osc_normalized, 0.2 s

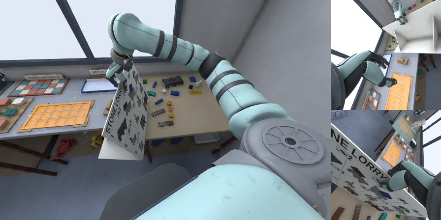R 472 -49 295, -11 -19 -98, 48 85 -22, 0, tips 13 31 104, 18 41 105, 3 43 105. L 540 284 386, 0 0 -100, -50 87 0, 41, tips 13 -12 105, 20 -66 106, 6 -66 106. Base. Head -28 49. Camera 107 -34 603, 52 -30 -80, -46 -89 4

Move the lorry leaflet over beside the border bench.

[0.008, 0.019, -0.098, -0.015, 0.010, 0.001, 1.00, 0.009, -0.001, -0.001, 0.000, 0.000, 0.000, 0.001, -0.009, -0.006, -0.001, -0.002, 0.001, 0.000, 0.000, 0.000, -0.02, 0.000, 0.000, 0.000, 0.000, 0.000, 0.000, 0.000, 0.000, 0.000, 0.000, 0.000, 0.000, 0.000, 0.000]
